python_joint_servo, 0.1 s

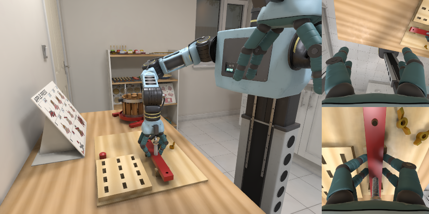R joints 62 44 -87 108 -114 81 78, 412 -143 826, 0 0 -100, -98 21 0, 28, tips 19 -22 131, 19 22 131, -19 22 131, -19 -22 131. L joints 125 66 -98 108 -69 108 -45, 409 292 1167, 0 0 -100, 0 -100 0, 112, tips 19 66 131, 19 -66 131, -19 -66 131, -19 66 131. Torso joints 721. Base. Camera 744 470 1212, -49 -82 -28, -86 51 0
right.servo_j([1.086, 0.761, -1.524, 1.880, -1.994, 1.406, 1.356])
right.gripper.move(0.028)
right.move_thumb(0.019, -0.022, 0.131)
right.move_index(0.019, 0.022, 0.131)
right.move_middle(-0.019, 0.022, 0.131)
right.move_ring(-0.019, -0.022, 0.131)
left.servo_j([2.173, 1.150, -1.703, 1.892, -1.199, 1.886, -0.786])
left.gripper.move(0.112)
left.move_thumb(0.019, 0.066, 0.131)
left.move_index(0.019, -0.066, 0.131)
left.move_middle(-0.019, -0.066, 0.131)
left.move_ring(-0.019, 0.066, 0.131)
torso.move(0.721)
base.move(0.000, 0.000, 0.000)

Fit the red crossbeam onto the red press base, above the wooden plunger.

right.servo_j([1.086, 0.762, -1.524, 1.880, -1.995, 1.406, 1.357])
right.gripper.move(0.010)
right.move_thumb(0.019, 0.009, 0.116)
right.move_index(0.019, -0.021, 0.105)
right.move_middle(-0.019, -0.020, 0.106)
right.move_ring(-0.019, 0.020, 0.105)
left.servo_j([2.173, 1.151, -1.703, 1.893, -1.198, 1.886, -0.785])
